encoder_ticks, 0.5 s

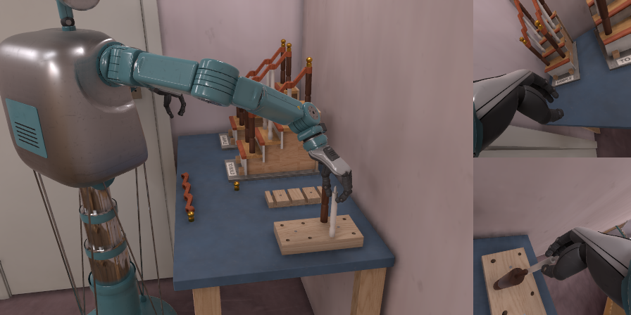R joints 71 95 -99 80 56 -63 104, 253 -749 1038, 0 0 -100, -19 -98 0, 19, tips 15 30 124, 24 64 125, 7 64 125. L joints 30 14 -41 113 11 -88 32, 461 61 1061, 6 -2 -100, -96 26 -6, 25, tips 15 -27 124, 24 -66 125, 6 -67 125. Torso joints 470. Base. Camera -644 -1141 1597, 71 57 -42, 61 -79 -4
2852,3128,922,2954,2686,1329,3230,19,15,30,124,24,64,125,7,64,125,2395,2211,1583,3332,2170,1041,2414,25,15,-27,124,24,-66,125,6,-67,125,470,0,0,2048

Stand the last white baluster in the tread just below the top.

2847,3125,919,2954,2679,1332,3241,6,15,36,124,24,54,125,7,57,125,2395,2211,1583,3332,2170,1041,2414,25,15,-27,124,23,-66,125,6,-67,125,471,0,0,2048
